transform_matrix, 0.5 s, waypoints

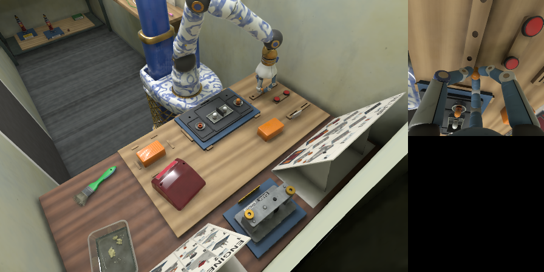R 364 226 821, 0 0 -100, 96 -27 0, 13, tips 0 -15 146, 12 7 146, -13 8 146. Base. Camera 878 -520 1574, -49 37 -79, 63 78 -2
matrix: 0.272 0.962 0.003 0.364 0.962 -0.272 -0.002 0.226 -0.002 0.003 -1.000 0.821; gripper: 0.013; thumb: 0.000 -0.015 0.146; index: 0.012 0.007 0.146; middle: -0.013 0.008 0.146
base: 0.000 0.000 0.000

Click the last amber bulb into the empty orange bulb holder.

matrix: 0.273 0.962 -0.003 0.358 0.962 -0.273 0.002 0.139 0.001 -0.003 -1.000 0.883; gripper: 0.001; thumb: 0.000 -0.007 0.142; index: 0.002 0.002 0.141; middle: -0.003 0.002 0.140
